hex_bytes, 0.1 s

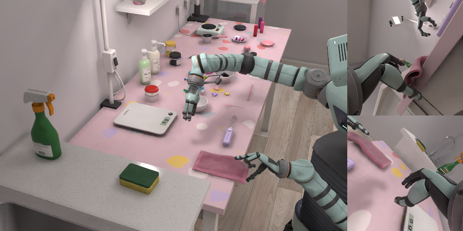R 71 830 1230, -7 99 -16, -40 -17 -90, 36, tips 12 15 104, 18 63 105, 3 64 105. L 245 900 1013, -89 46 -8, 46 86 -20, 58, tips 13 10 103, 13 -85 105, 5 -37 62. Camera 917, 0 56 83, 100 -1 0

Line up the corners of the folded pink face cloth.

8008008008008008008E18008008008008008008008008007C28177977B880182045F800800800800800800800800800
